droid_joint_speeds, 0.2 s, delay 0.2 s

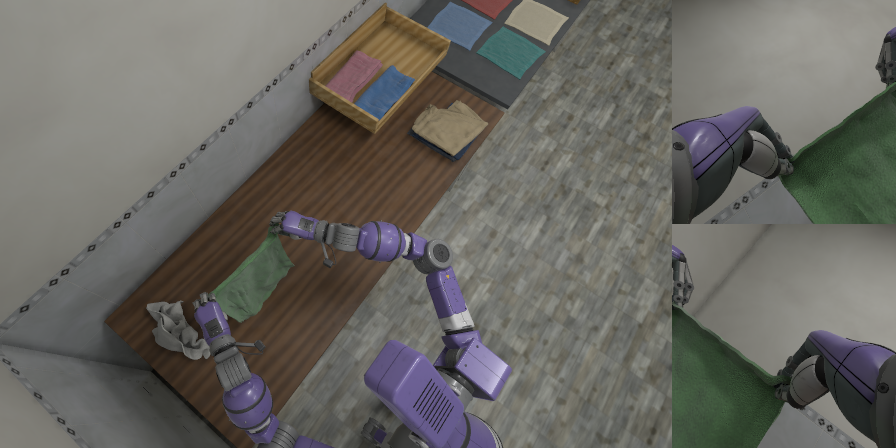R joints 126 42 -75 80 58 -32 33, 731 -132 479, 68 28 -68, 62 26 74, 0, tips 13 38 124, 22 48 125, 3 50 126, -13 47 122. L joints 101 23 -24 81 42 -57 6, 729 132 483, 69 -28 -67, -63 25 -74, 0, tips 14 -39 125, 22 -49 125, 6 -50 126, -12 -46 122. Torso joints 417. Base. Camera 312 140 1583, 24 -33 -91, -79 -62 2

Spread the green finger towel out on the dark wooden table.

[-0.04, -0.15, -0.01, -0.33, 0.15, 0.22, -0.23, 1.00, 0.000, 0.000, 0.000, 0.000, 0.000, 0.000, 0.000, 0.000, 0.000, 0.000, 0.000, 0.000, 0.05, -0.10, 0.00, -0.29, -0.02, 0.26, -0.14, 1.00, 0.000, 0.000, 0.000, 0.000, 0.000, 0.000, 0.000, 0.000, 0.000, 0.000, 0.000, 0.000, 0.000, 0.000, 0.000, 0.00]
